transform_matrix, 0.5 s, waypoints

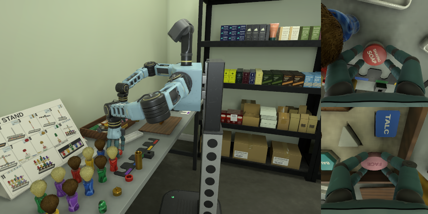R 464 -69 41, -1 0 -100, -20 -98 0, 25, tips 19 -20 130, 19 21 130, -19 24 131, -19 -25 131. L 367 328 31, -1 0 -100, 2 -100 0, 47, tips 18 31 131, 19 -32 131, -19 -32 131, -19 32 131. Base. Camera -14 1208 553, 17 -94 -30, -98 -17 -1
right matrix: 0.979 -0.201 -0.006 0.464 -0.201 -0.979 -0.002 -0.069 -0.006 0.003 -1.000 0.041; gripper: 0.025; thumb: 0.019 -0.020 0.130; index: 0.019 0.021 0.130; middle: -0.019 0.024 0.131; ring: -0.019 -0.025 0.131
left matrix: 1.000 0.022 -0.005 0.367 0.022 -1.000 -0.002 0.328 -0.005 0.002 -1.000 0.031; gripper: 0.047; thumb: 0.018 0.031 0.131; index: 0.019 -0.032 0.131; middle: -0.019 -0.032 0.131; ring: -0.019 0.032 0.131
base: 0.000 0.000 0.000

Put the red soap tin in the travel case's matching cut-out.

right matrix: 0.980 -0.201 -0.005 0.464 -0.201 -0.980 -0.001 -0.069 -0.005 0.002 -1.000 0.038; gripper: 0.053; thumb: 0.018 -0.034 0.131; index: 0.019 0.034 0.131; middle: -0.019 0.033 0.131; ring: -0.019 -0.033 0.132
left matrix: 1.000 0.022 -0.004 0.368 0.022 -1.000 -0.001 0.327 -0.004 0.001 -1.000 0.030; gripper: 0.024; thumb: 0.018 0.025 0.131; index: 0.019 -0.025 0.131; middle: -0.019 -0.026 0.131; ring: -0.019 0.024 0.131
